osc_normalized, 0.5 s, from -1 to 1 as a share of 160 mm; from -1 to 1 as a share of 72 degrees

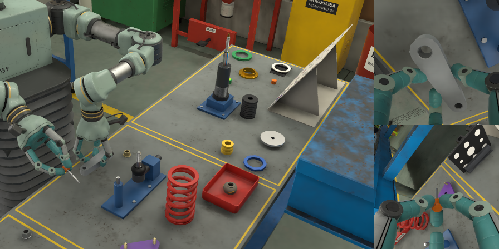R 593 -180 243, 90 8 -44, -40 -26 -88, 8, tips 0 -11 146, 11 6 146, -11 6 146. L 471 5 93, 0 0 -100, 99 16 0, 31, tips 0 30 147, 16 -12 145, -17 -12 145. Base. Camera 1343 -671 995, -51 64 -57, 75 66 7

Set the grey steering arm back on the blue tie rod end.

[-0.002, 0.000, 0.001, 0.000, 0.000, 0.000, 1.00, 0.000, 0.000, 0.000, 0.000, 0.000, 0.000, 0.000, 0.000, 0.000, 0.378, 0.078, 0.380, 0.000, 0.001, 0.009, 0.81, 0.000, -0.072, -0.045, -0.087, 0.059, -0.051, 0.084, 0.055, -0.051, 0.000, 0.000, 0.000]
